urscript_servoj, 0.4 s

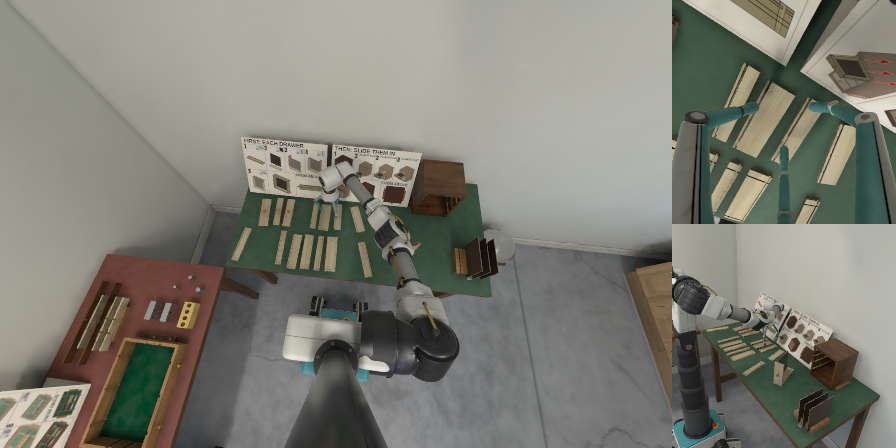R joints 58 -3 -59 43 -135 86 -52, 607 103 39, 0 -1 -100, 1 -100 1, 86, tips 0 -50 200, 43 25 200, -42 25 199. Torso joints 480. Base. Camera 38 13 1181, 39 4 -92, 12 -99 0
servoj([1.0167, -0.0572, -1.0310, 0.7464, -2.3545, 1.4983, -0.9050])
rq_move(129)
set_thumb([0.000, -0.050, 0.200])
set_index([0.043, 0.025, 0.200])
set_middle([-0.042, 0.025, 0.199])
set_torso([0.480])
set_base([0.000, 0.000, 0.0000])

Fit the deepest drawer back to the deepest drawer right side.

servoj([1.0096, -0.0339, -1.0271, 0.7728, -2.3456, 1.5012, -0.9080])
set_index([0.044, 0.025, 0.200])
set_middle([-0.043, 0.025, 0.199])
set_base([0.000, 0.024, 0.0018])
